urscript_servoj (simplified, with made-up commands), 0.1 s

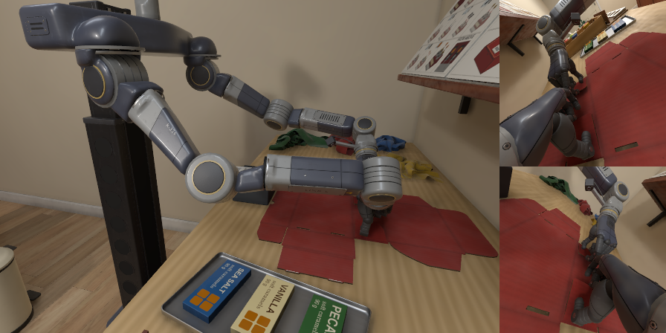R joints 11 58 -33 36 75 -76 -80, 627 -60 10, 4 21 -98, 15 97 21, 29, tips 16 16 107, 16 76 108, 6 44 74, -10 40 66, -22 39 60. L joints 13 64 -58 33 99 -70 -81, 628 47 10, 2 -21 -98, -12 97 -21, 29, tips 15 -16 107, 16 -77 108, 6 -44 75, -10 -40 66, -21 -39 60. Torso joints 532. Base. Camera 525 -714 378, -27 90 -34, 96 28 -1
right: servoj([0.1853, 1.0055, -0.5725, 0.6286, 1.3158, -1.3332, -1.3915])
right: rq_move(178)
right: set_thumb([0.016, 0.016, 0.107])
right: set_index([0.016, 0.076, 0.108])
right: set_middle([0.006, 0.044, 0.074])
right: set_ring([-0.010, 0.040, 0.066])
right: set_little([-0.022, 0.039, 0.060])
left: servoj([0.2347, 1.1192, -1.0107, 0.5688, 1.7214, -1.2239, -1.4145])
left: rq_move(177)
left: set_thumb([0.015, -0.016, 0.107])
left: set_index([0.016, -0.077, 0.108])
left: set_middle([0.006, -0.044, 0.075])
left: set_ring([-0.010, -0.040, 0.066])
left: set_little([-0.021, -0.039, 0.060])
set_torso([0.532])
set_base([0.000, 0.000, 0.0000])

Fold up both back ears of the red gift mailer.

right: servoj([0.2000, 1.0135, -0.5736, 0.6753, 1.3076, -1.3615, -1.3506])
right: rq_move(172)
right: set_thumb([0.016, 0.015, 0.107])
right: set_index([0.016, 0.079, 0.108])
right: set_middle([0.006, 0.044, 0.075])
right: set_little([-0.021, 0.039, 0.060])
left: servoj([0.2523, 1.1364, -1.0124, 0.6120, 1.7089, -1.2440, -1.3737])
left: rq_move(173)
left: set_thumb([0.016, -0.015, 0.108])
left: set_index([0.016, -0.079, 0.108])
left: set_middle([0.006, -0.043, 0.075])
